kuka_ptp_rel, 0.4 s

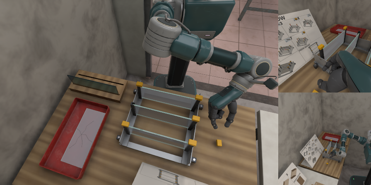R joints 114 6 -108 100 -109 105 3, 562 44 146, 64 11 -76, 17 -99 -1, 13, tips 15 27 124, 15 67 126, 6 43 74, -10 40 66, -21 39 60. Torso joints 591. Camera 766 -203 731, -48 -8 -87, -6 100 -6

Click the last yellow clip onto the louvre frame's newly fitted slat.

PTP_REL {A1 -11.33, A2 -7.99, A3 -0.56, A4 -11.79, A5 -2.76, A6 5.32, A7 7.32}
GRIP(12.4)
